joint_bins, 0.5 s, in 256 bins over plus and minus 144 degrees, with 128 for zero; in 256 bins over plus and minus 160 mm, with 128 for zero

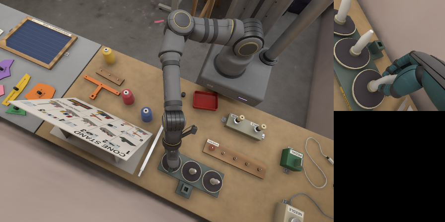R joints 71 79 78 101 94 -39 -172, 552 -69 81, 0 0 -100, 92 38 0, 14, tips 12 25 105, 18 52 106, 3 52 105. Torso joints 575. Base. Camera 620 -101 761, -35 -10 -93, -40 91 5

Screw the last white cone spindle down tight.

123 122 125 135 104 118 182 0 129 133 126 128 125 127 128 128 127 127 128 128 128
